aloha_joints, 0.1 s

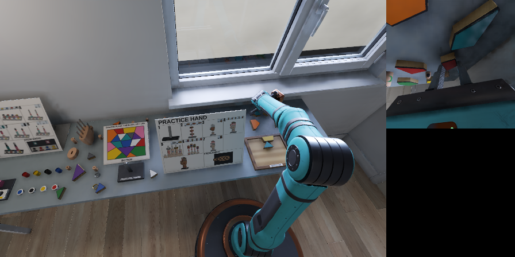R joints 33 9 116 -48 40 85, 591 -470 30, 7 -61 -79, 99 11 0, 30. Camera 140 298 898, 51 -26 -82, -45 -89 1
[0.573, 0.148, 2.022, -0.840, 0.698, 1.480, 0.27]

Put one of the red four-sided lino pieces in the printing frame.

[0.574, 0.128, 1.999, -0.803, 0.727, 1.431, 0.25]
